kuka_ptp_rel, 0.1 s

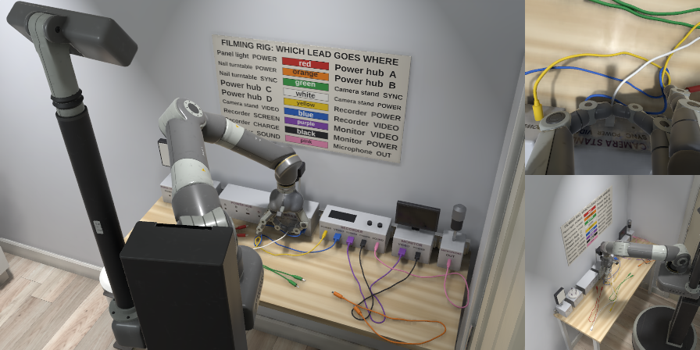R joints -27 74 -50 98 -91 -59 57, 588 -100 43, -3 0 -100, 17 99 0, 0, tips 0 -12 159, 30 95 176, 0 8 161, -30 94 176. Torso joints 858. Base. Camera -809 -318 1312, 79 17 -59, 16 -99 -6

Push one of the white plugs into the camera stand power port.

PTP_REL {A1 0.10, A2 0.11, A3 0.01, A4 -0.35, A5 -0.13, A6 -0.12, A7 0.30}
